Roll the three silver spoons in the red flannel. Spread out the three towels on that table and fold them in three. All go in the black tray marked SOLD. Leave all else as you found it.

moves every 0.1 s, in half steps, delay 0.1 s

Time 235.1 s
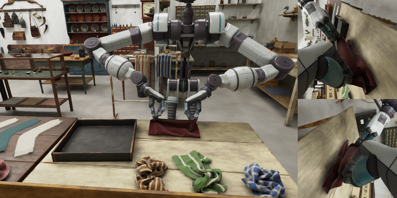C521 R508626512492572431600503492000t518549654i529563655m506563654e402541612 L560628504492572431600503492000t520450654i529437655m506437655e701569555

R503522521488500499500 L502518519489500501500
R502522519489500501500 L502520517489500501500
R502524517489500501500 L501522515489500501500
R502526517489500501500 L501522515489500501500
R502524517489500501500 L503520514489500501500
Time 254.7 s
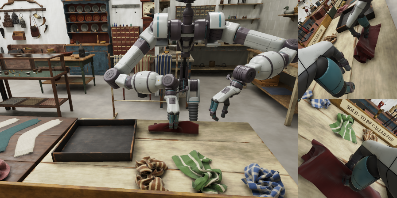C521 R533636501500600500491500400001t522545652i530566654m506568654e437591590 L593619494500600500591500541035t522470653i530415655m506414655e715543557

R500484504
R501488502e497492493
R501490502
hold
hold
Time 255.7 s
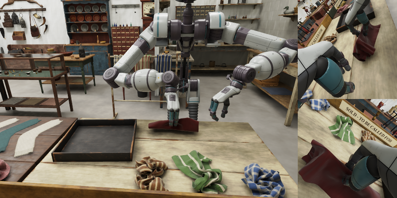C521 R533632502500600500491500400001t522546653i530566654m506568654e437589588 L593619494500600500591500541035t522470653i530415655m506414655e715543557

R497490499
R496484500
R496484502
R496480500
R496480500
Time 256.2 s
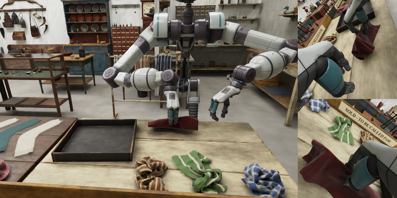C521 R533630502500600500491500400001t522546653i530566654m506568654e436589588 L593619494500600500591500541035t522470653i530415655m506414655e715543557

R494478501
R494480501
R496478500
R496480500
R496480500
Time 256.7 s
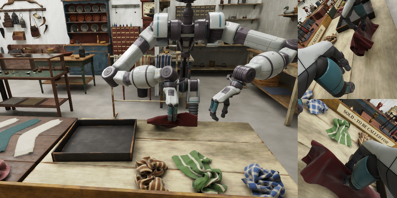C521 R531624502500600500491500400001t522546653i530566654m506568654e435587587 L593619494500600500591500541035t522470653i530415655m506414655e715543557

R496484500
R497486499
R498490501
R500492500
hold
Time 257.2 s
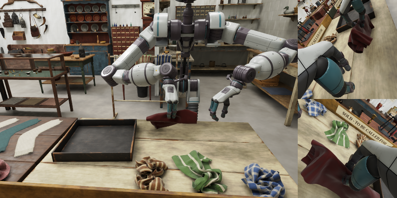C521 R530620502500600500491500400001t522546653i530566654m506568654e434585587 L593619494500600500591500541035t522470653i530415655m506414655e715543557

hold
R500500500
hold
hold
hold
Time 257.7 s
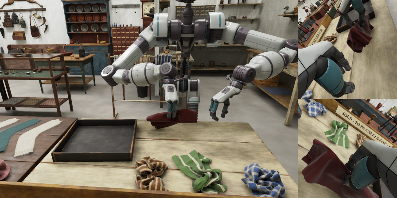C521 R530620502500600500491500400000t522546653i530566654m506568654e434585587 L593619494500600500591500541035t522470653i530415655m506414655e715543557

R496496497496500502500
R494494492493500503500e493492499
R490492489489500505500
R489490487489498505500
R489490487487498504500
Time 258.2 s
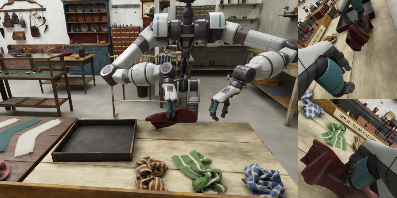C521 R529618500497600494492494401000t522546653i530566654m506568654e433584587 L593619494500600500591500541035t522470653i530415655m506414655e715543557

R486488485485498505500
R486488485485498505500
R485488483484500508500
R485488483484500508500
R484488481483498506500
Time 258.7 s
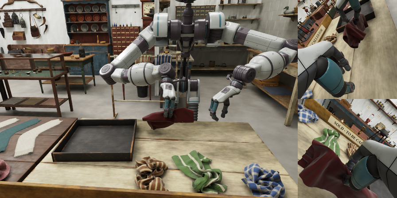C521 R525615495492598481494480402000t522546652i530566654m506568654e431583589 L593619494500600500591500541035t522470653i530415655m506414655e715543557

R484488481483498506500
R484488481483498506500
R485488483484498508500
R487490482484498508500e491494504
R488490484483500506500e491494504
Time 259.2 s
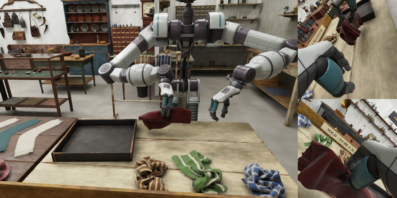C521 R520612489486593466497465406000t522546652i530566654m506568654e429582591 L593619494500600500591500541035t522470653i530415655m506414655e715543557

R489490486485500505500
R488490488487498506500
R488492488489498505500
R490494489490500503500
R494494492492500502500
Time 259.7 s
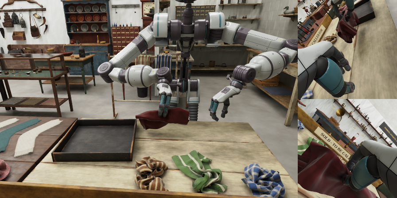C521 R517609485482588455500455411000t522546652i530566654m506567654e427581593 L593619494500600500591500541035t522470653i530415655m506414655e715543557

R497496495
hold
R500500500498500501500
hold
hold
